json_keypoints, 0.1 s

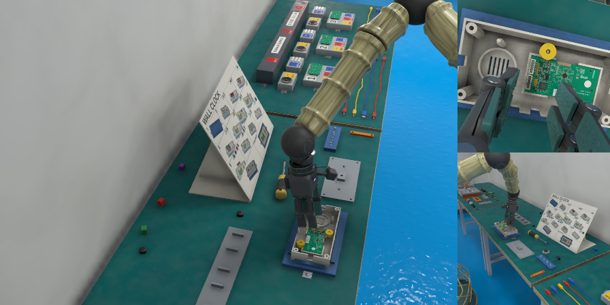R 598 -70 76, -22 -2 -98, -14 99 1, 44. Base. Camera 227 1042 1105, 40 -71 -58, -87 -49 0
{"arm": {"points": [624.2, -66.8, 192.9, 602.3, -101.6, 75.6, 593.5, -37.8, 76.0]}, "base": [0.0, 0.0, 0.000]}

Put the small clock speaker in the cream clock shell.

{"arm": {"points": [644.6, -126.7, 193.7, 624.6, -160.4, 75.8, 620.3, -96.1, 75.8]}}
